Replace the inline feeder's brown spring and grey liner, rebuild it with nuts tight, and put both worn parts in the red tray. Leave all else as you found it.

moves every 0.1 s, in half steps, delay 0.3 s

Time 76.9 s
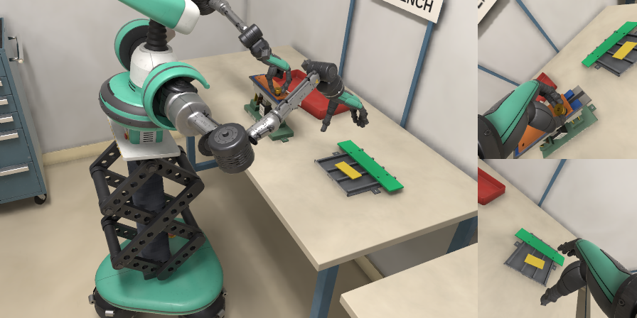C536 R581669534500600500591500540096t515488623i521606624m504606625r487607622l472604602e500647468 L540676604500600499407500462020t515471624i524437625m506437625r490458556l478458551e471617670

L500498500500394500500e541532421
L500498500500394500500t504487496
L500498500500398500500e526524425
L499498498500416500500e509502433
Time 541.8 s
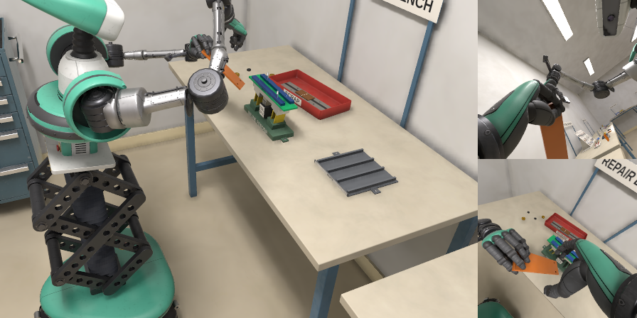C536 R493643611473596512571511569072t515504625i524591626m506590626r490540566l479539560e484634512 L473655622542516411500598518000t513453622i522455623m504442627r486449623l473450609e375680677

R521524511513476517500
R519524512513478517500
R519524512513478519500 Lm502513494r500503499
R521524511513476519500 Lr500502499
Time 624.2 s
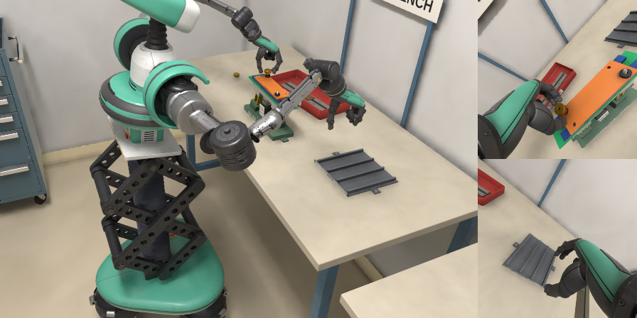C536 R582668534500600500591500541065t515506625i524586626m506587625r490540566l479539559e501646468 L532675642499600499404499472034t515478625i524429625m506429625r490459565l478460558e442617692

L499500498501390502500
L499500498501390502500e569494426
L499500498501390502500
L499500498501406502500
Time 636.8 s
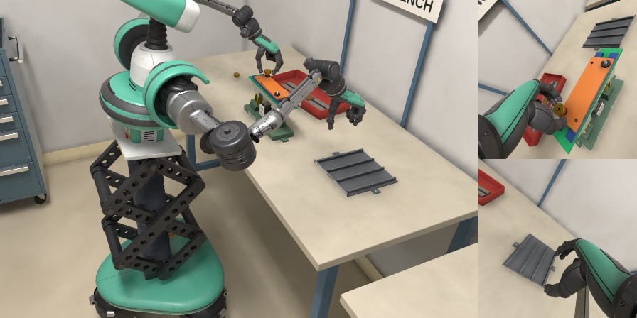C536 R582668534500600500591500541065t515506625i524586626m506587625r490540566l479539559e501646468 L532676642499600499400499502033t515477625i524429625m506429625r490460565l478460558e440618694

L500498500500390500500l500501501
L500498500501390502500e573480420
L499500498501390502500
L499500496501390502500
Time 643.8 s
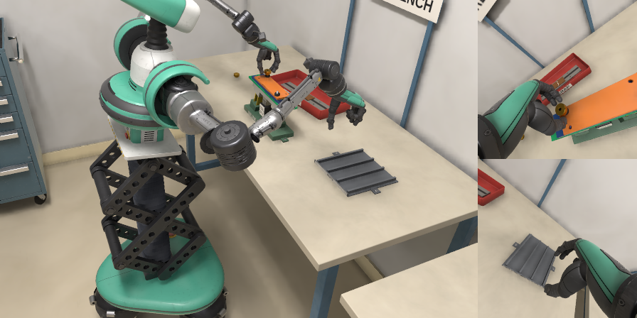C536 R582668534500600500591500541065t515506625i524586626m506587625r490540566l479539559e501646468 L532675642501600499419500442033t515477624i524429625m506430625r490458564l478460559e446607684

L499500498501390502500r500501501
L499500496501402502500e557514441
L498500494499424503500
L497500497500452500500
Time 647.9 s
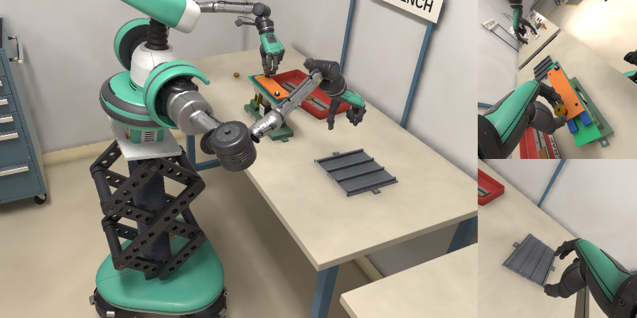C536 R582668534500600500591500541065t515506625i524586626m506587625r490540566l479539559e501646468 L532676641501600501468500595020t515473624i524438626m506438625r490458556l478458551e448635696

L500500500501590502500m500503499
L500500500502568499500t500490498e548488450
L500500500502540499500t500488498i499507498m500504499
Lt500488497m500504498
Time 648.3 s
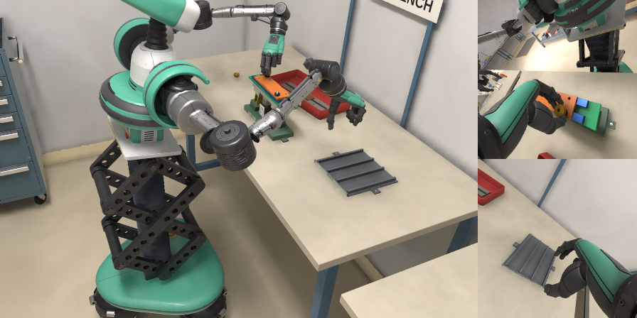C536 R582668534500600500591500541065t515506625i524586626m506587625r490540566l479539559e501646468 L532676641500600499540501592020t515473624i524438626m506438625r490458556l478458551e465638685

hold
Lt500491498i499506498m500503499
Lt500493498i499505498m500502499
L500498500500494500500t500497499i499502499m500501499
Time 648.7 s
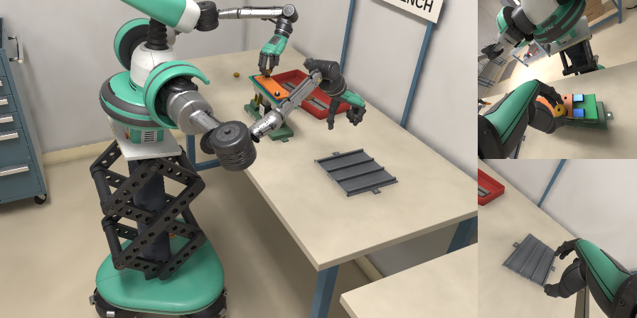C536 R582668534500600500591500541065t515506625i524586626m506587625r490540566l479539559e501646468 L532676641500600499561500579020t516473624i524438626m506438625r490457556l478458551e471637678

L500498500502486499500t500499500i500500501m500500499
L500498500502458499500t500501500i500499500m500499500
L500498500502422499500t500502500i500499500m500499500e445498554
L499500503500398500500t500502500i500498500m500498501
L497500503498390501500t500503500i500496500m500496500e415486563
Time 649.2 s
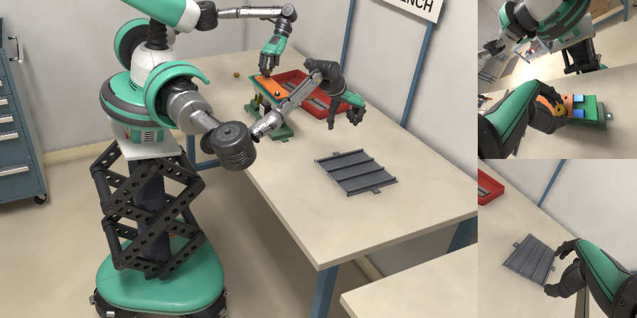C536 R582668534500600500591500541065t515506625i524586626m506587625r490540566l479539559e501646468 L532676641500600501555499584022t515474624i524436626m506437624r490457556l478458551e471637679

L498498501497390499500t500503500i500493499m500494500r500500503l500502504
L497498499499390498500t500501500m500495500r500501504l500501503
Re500504500 L497502499499392498500i500497500r500502507l501502506e426470529
L500500500499394498500r500501504l501500503
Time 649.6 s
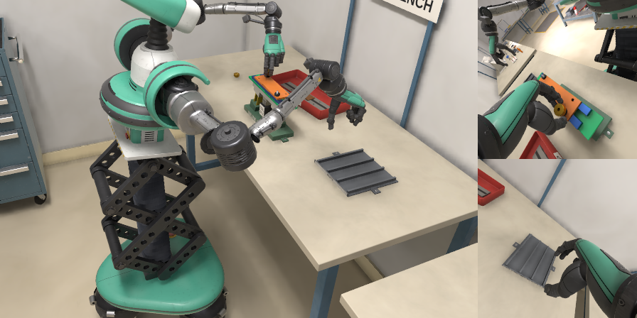C536 R582668534500600500591500541065t515506625i524586626m506587625r490540566l479539559e501646468 L532676642499600501487499599028t515477624i524433626m506434625r490457556l478458551e458636690

L500500500499398498500m500499500r500499503l500500503
L500498500499400498500r500500502l500500502e471444491
L498498501500400500500r500500502
L500496500500400500500
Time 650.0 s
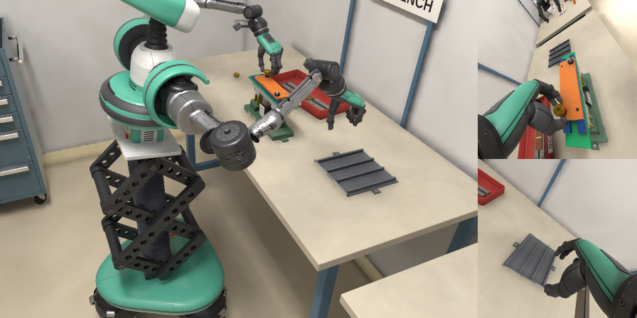C536 R582668534500600500591500541065t515506625i524586626m506587625r490540566l479539559e501646468 L532676642499600501423499563033t515477624i524429625m506430625r490459562l479460557e442629697

L501498502500398500500r500501501l501500501
L501498502502394499500r500501501e543442448
L501500502502392499500
L500498500502390499500r500500501e569454426
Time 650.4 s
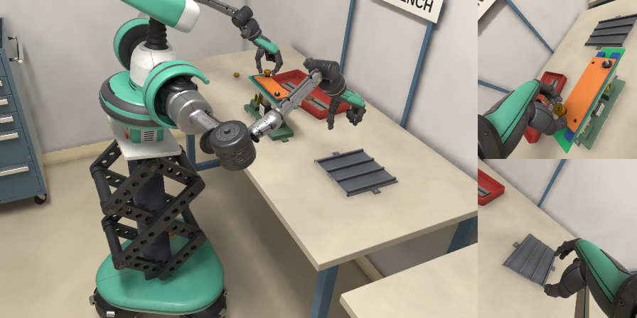C536 R582668534500600500591500541065t515506625i524586626m506587625r490540566l479539559e501646468 L532676641499600499400499498033t515477624i524429626m506429625r490459564l478460558e440618694

L502498499500390500500r500500501
L499498498501390502500e573476420
L499502498501390502500
L499500498501390502500
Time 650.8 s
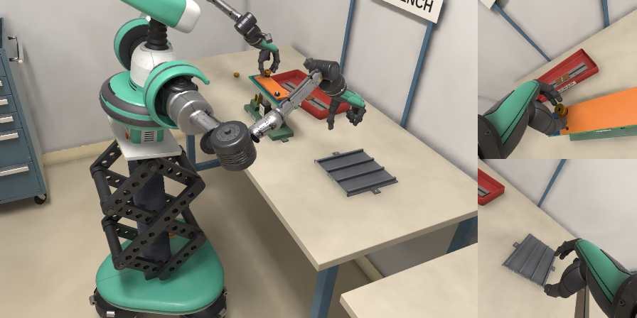C536 R582668534500600500591500541065t515506625i524586626m506587625r490540566l479539559e501646468 L532675642500600499429500430033t515477624i524429626m506429625r490460566l479460559e450608682

L499502498501398502500e559514436
L499500496501420502500l500501500
L497500499501446502500
L497498499498472501500
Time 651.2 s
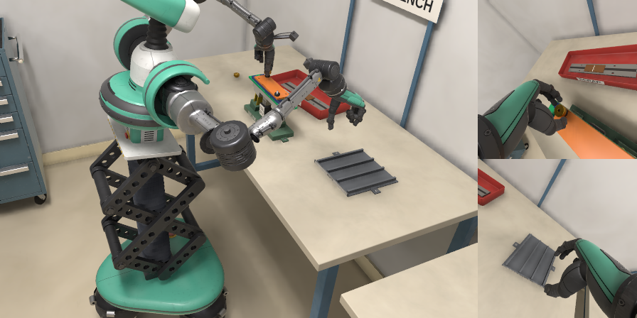C536 R582668534500600500591500541065t515506625i524586626m506587625r490540566l479539559e501646468 L532676642501600499498499400033t515477624i524429626m506429625r490460566l479460559e464606668

hold
hold
hold
L500500500501502502500t500496500i500505500m500503500
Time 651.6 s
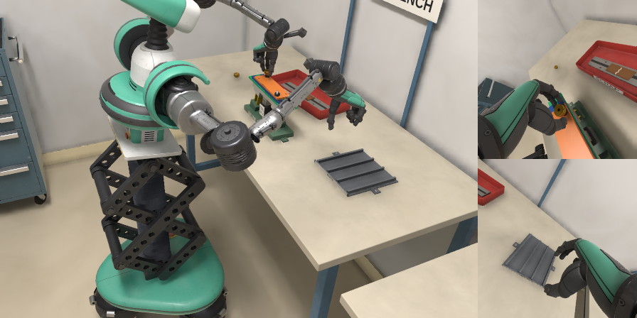C536 R582668534500600500591500541065t515506625i524586626m506587625r490540566l479539559e501646468 L532675642501600499532499405033t515477624i524429626m506429625r490460566l479461559e470608661

Lt500495500i500506500m500504500
L498500501503502501500i500506500m500504500
L498500501502504499500t500496500i500506500m500504500
L498500501500508500500t500501500i500506500m500504500
L498500501500514500500i499501500m500504500
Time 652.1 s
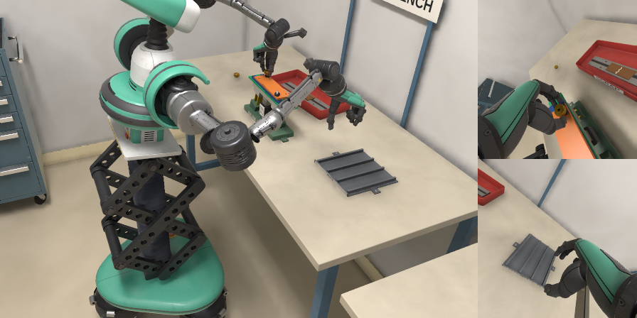C536 R582668534500600500591500541065t515506625i524586626m506587625r490540566l479539559e501646468 L532676642500600500531500405027t515474624i524433626m506432625r490460566l479461559e470609661

L500500500500524500500m500504500
L499500498500538500500m500504500
L500500500500564500500t500497500i500504499m500501500e468484529
L500500500500588500500t500492499i500507499m500502499r500500498l500499499
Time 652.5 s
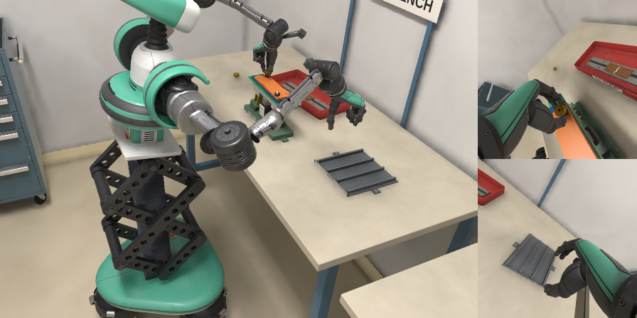C536 R582668534500600500591500541065t515506625i524586626m506587625r490540566l479539559e501646468 L532676642500600500526500403023t515475625i524437626m506436625r490460566l479461559e470608661

L500500500500602500500t501487497i499509498m500504498r500500497l501500497
L500500500500604500500t501487496m500505497l501500497e436500568
L500500500500604500500t501486496i498510497m500507497r500500497l501499497
L499500498500604500500t501487497m500506498r500500497l501500497
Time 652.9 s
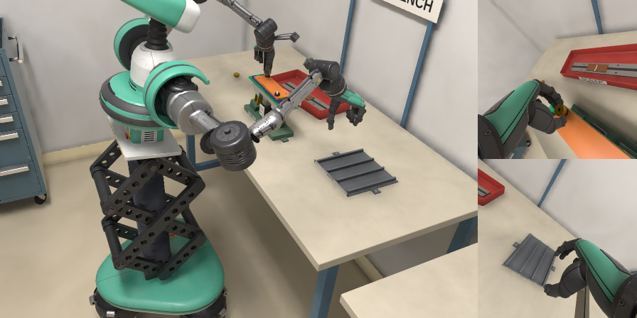C536 R582668534500600500591500541065t515506625i524586626m506587625r490540566l479539559e501646468 L532676642500600500483500401021t515474625i524437626m506438625r490460566l479461559e463606668

L499500498500604500500r500500497l500500498e433538572
L499500498500604500500r500500497l500500498
L497500499499602503500
L497502497499602503500r500499497l500499498e461552544
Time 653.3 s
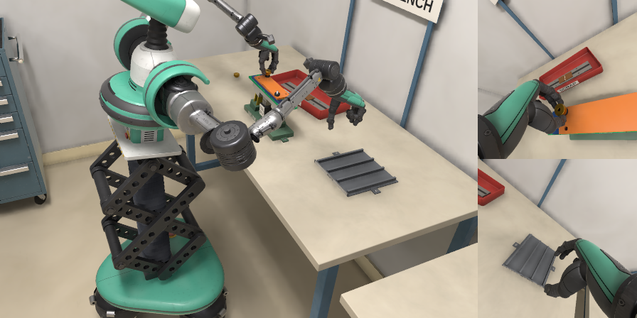C536 R582668534500600500591500541065t515506625i524586626m506587625r490540566l479539559e501646468 L532676642500600501421500439020t515472624i524437626m506438625r490460562l479460555e450608683

L499502496498600501500
L499502496498596501500e499562526
L499502496498598501500r499499499l500499499e523586521
L499502498498602501500
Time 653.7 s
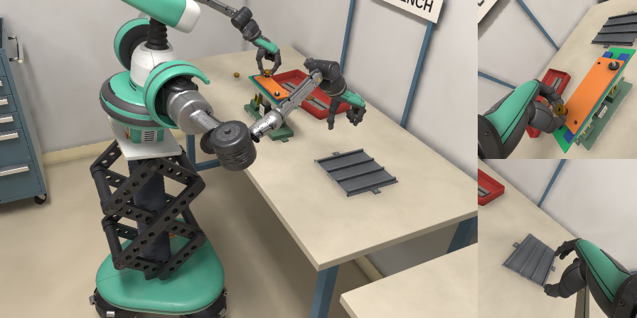C536 R582668534500600500591500541065t515506625i524586626m506587625r490540566l479539559e501646468 L532676642500600501400500508020t515472624i524437626m506438625r490460559l479460553e439618694

L497502499498606501500
L497502499501606502500r500499499l500499499
L497502499501606502500e576520463
L498500501501606502500
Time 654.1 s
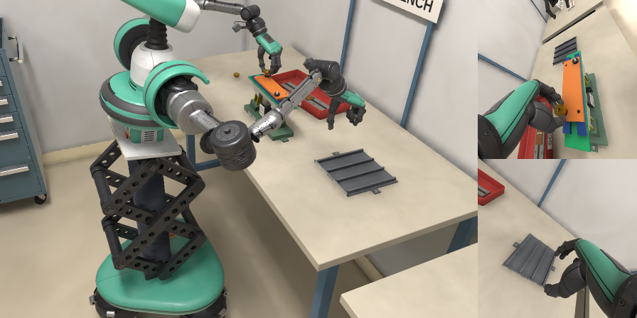C536 R582668534500600500591500541065t515506625i524586626m506587625r490540566l479539559e501646468 L532676642501600500429501570020t515473624i524438626m506439625r490459557l478459551e442633698

L498500501500606500500
L500502500500606500500e582500434
L500500500500590500500
L498500501503568501500
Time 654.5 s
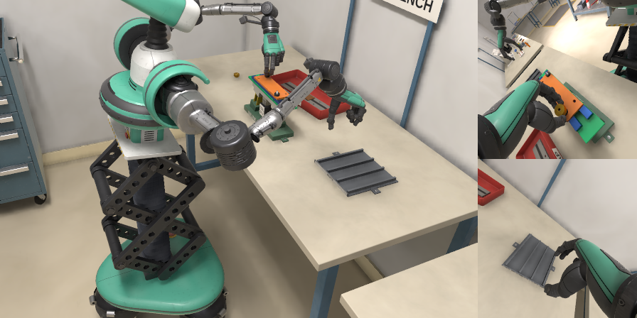C536 R582668534500600500591500541065t515506625i524586626m506587625r490540566l479539559e501646468 L532676641501600500495500600020t515473624i524438626m506439625r490458556l478458551e457638691

L499500503503540501500
hold
hold
hold
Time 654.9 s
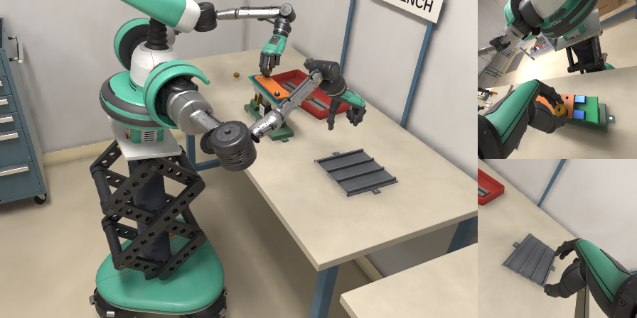C536 R582668534500600500591500541065t515506625i524586626m506587625r490540566l479539559e501646468 L532676641500600499555501583020t515473624i524438626m506439625r490458556l478458551e470638680

L499500503502492499500t501491498i499507498m500503499e494492507
L499500503502478499500t500498500i500502500m500501500e483490517
L499500503502444499500t500501500i500499500m500499500
L499500503502412499500t501501500i500498500m500499500
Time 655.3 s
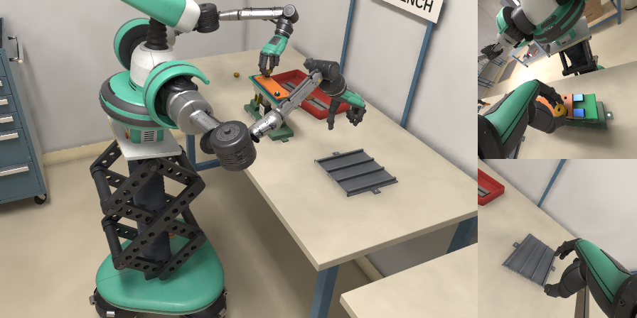C536 R582668534500600500591500541065t515506625i524586626m506587625r490540566l479539559e501646468 L532676641500600499561501579020t515473624i524438626m506439625r490458556l478458551e472638678

L499500503499394498500t501502500i499498500m500498500e417498571
L499498503499390498500t501502500i500497500m500498500
L500498500499388498500t500505499i500492499m500493499r500501502l500501501e409482555
L500498500499388498500t500503500i500493499m500493499r500503503l501503503
